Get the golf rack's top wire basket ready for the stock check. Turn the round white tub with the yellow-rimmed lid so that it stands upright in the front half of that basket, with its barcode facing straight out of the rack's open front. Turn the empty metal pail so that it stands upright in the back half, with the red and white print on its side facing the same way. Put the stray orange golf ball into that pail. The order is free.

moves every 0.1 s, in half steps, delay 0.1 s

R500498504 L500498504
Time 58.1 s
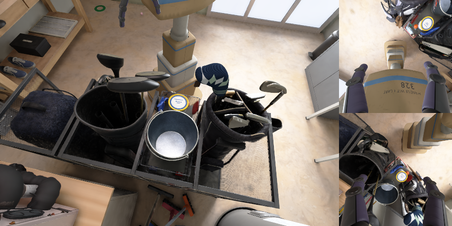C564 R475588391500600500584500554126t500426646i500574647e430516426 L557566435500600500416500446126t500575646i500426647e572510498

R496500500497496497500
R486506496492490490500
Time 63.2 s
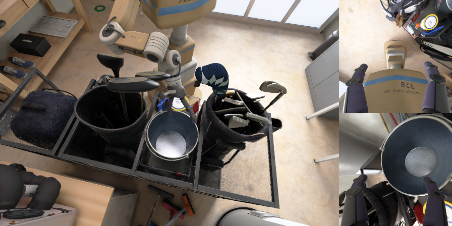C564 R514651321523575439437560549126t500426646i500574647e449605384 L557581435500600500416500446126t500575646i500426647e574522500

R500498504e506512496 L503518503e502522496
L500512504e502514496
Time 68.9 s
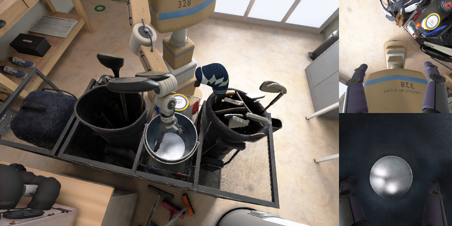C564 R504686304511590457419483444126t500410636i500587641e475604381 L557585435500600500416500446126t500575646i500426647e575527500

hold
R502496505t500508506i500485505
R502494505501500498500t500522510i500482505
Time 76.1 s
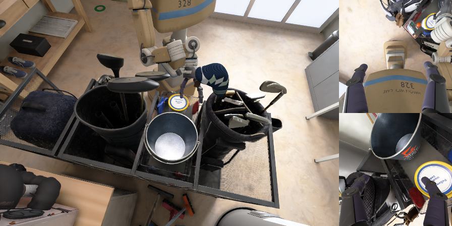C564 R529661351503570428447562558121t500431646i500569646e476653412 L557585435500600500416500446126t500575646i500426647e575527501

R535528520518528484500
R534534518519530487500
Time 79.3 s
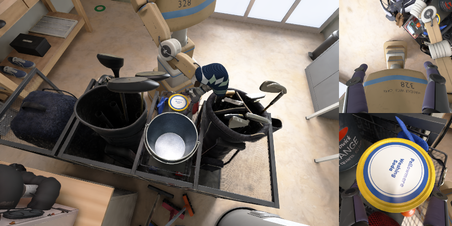C564 R519700361436573477474507596121t500431646i500569646e503636407 L557585435500600500416500446126t500575646i500426647e574527501

Rt500507500i500493500
Rt500513500i500487500
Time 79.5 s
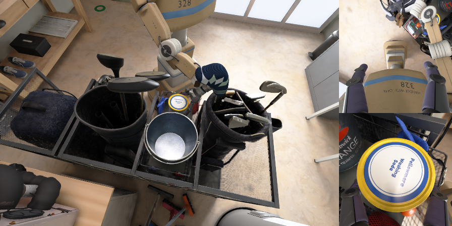C564 R519700360436573477474507596121t500431646i500569646e503636407 L557585435500600500416500446126t500575646i500426647e574527501

Ri500488500
Rt500508500i500488500
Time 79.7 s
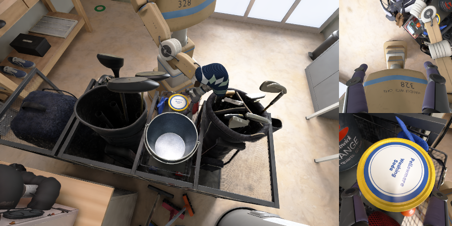C564 R519700361436573477474507596103t500440646i500560646e503636407 L557585435500600500416500446126t500575646i500426647e574527501

Rt500501500i500487500
Rt500496501i500493501
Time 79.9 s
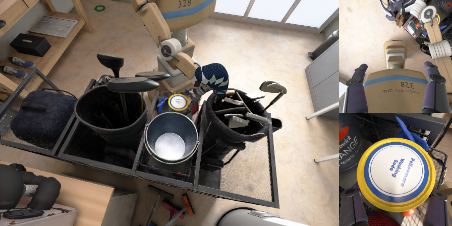C564 R519700361436573477474507596097t500443646i500557646e503636407 L557585435500600500416500446126t500575646i500426647e574527501

Rt500504502i500484501
Rt500513502i500474500
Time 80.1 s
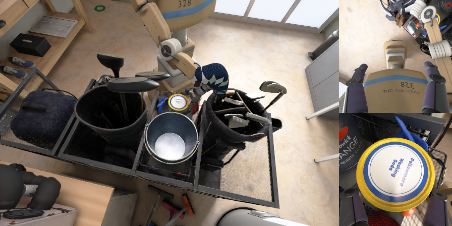C564 R519700361436573477474507596098t500441647i500555646e503636407 L557585435500600500416500446126t500575646i500426647e574527501

Rt500514502i500473500
Rt500518500i500469498
hold
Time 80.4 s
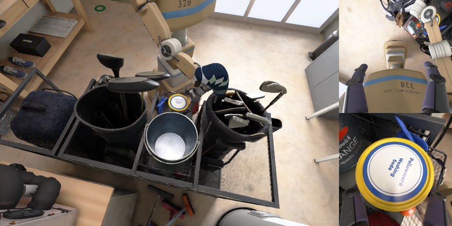C564 R519700361436573477474507596095t500442647i500553647e503636407 L557585435500600500416500446126t500575646i500426647e574527501

hold
Rt500518500
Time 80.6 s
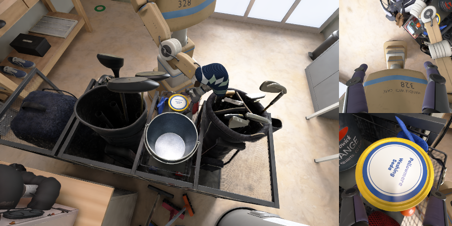C564 R519700361436573477474507596095t500442647i500553647e503636407 L557585435500600500416500446126t500575646i500426647e574527501

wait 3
R497494503
hold
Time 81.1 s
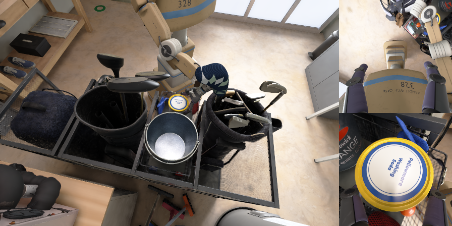C564 R519700360436573477474507596095t500441646i500552647e503636407 L557585435500600500416500446126t500575646i500426647e574527501

hold
hold
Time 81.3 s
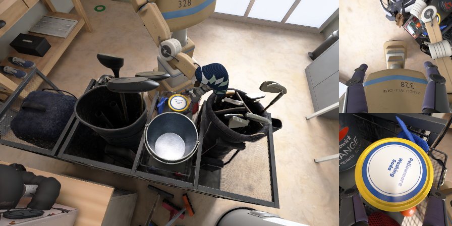C564 R519700360436573477474507596095t500441646i500552647e503636407 L557585435500600500416500446126t500575646i500426647e574527501

R498496504497492501500
R497494501499484502500
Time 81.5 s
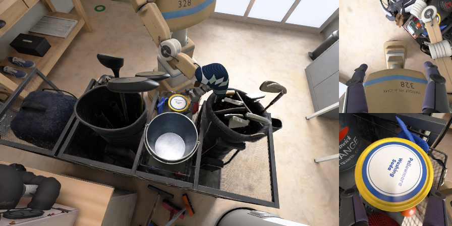C564 R519700360436573477473507596095t500441646i500552647e503636407 L557585435500600500416500446126t500575646i500426647e574527501

R496494498499476502500
R497494497498470504500
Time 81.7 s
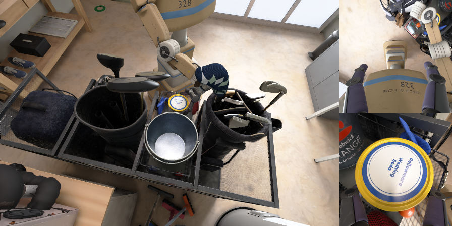C564 R518700360437573473466506594095t500442646i500553647e501638407 L557585435500600500416500446126t500575646i500426647e574527501

R500494496498466504500
R498494495498466504500
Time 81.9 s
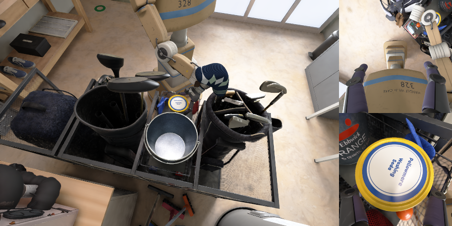C564 R518700360440572465456506590095t500442646i500553647e498640408 L557585435500600500416500446126t500575646i500426647e574527501

R499494493499466502500
R497494492499466502500
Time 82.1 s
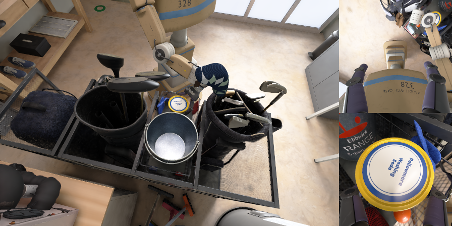C564 R518700359443571459446506584095t500442646i500553647e495643408 L557585435500600500416500446126t500575646i500426647e574527501

R499494493499466502500
R497494492498466504500
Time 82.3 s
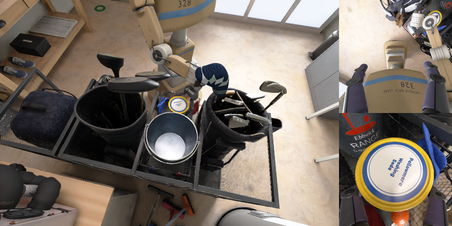C564 R518700358448571452436505577095t500442646i500553647e492645408 L557585435500600500416500446126t500575646i500426647e574527501

R497494492498464504500
R497494492497464501500
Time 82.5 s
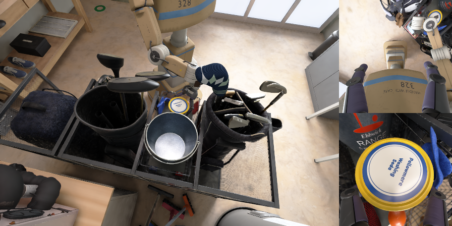C564 R518700357453570446427504568095t500442646i500553647e488647408 L557585435500600500416500446126t500575646i500426647e575527501

R497494492499466502500
R497494492499466502500
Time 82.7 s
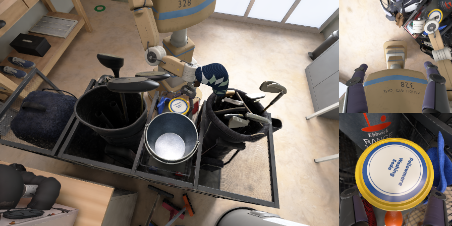C564 R518699356461570440417503556095t500442646i500553647e482648408 L557585435500600500416500446126t500575646i500426647e575527500

R498494490499466502500
R498492490499466502500
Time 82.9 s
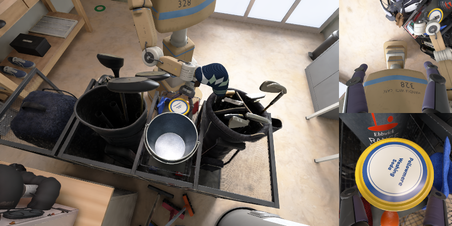C564 R518699355467570436413502549095t500442646i500553647e481648407 L557585435500600500416500446126t500575646i500426647e575527500

R497492492499470502500
R498494495498478499500
